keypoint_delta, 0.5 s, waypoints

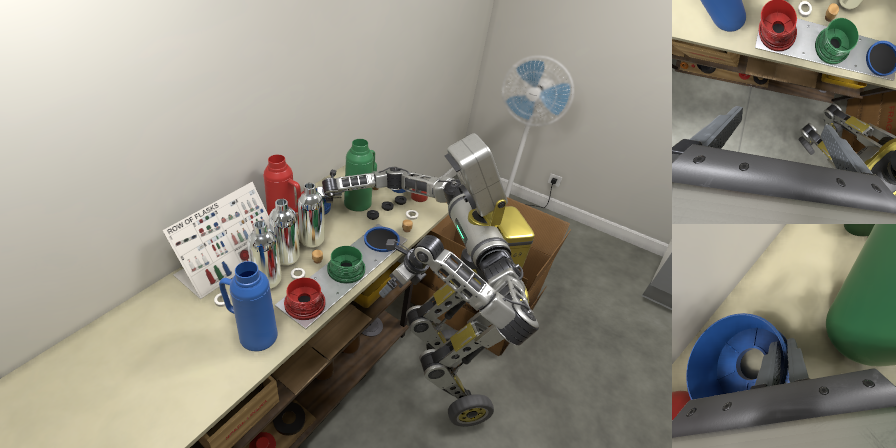R -33 1268 1710, -3 77 64, 100 0 5, 12. L 180 994 916, -31 91 29, 68 0 73, 110. Base. Camera 2106, 0 64 77, 100 0 0

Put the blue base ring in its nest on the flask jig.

R500488500511500500488500499 L500500500 B500500500
